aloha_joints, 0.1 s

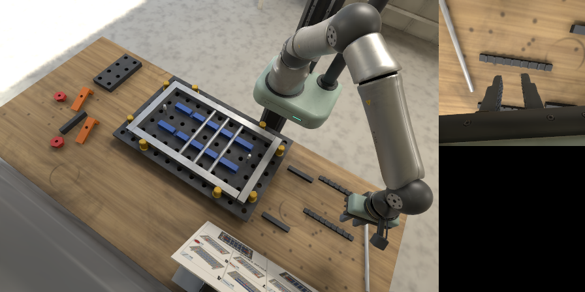R joints -24 38 25 84 -18 61 40, 484 379 122, 0 0 -100, 22 -97 0, 26. Torso joints 521. Base. Camera 838 110 807, -45 -21 -87, -52 85 7
[-0.424, 0.672, 0.433, 1.469, -0.307, 1.071, 0.697, 0.24, 0.521, 0.000, 0.000, 0.000]

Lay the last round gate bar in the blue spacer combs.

[-0.522, 0.773, 0.422, 1.289, -0.323, 1.148, 0.725, 0.24, 0.521, 0.000, 0.000, 0.000]
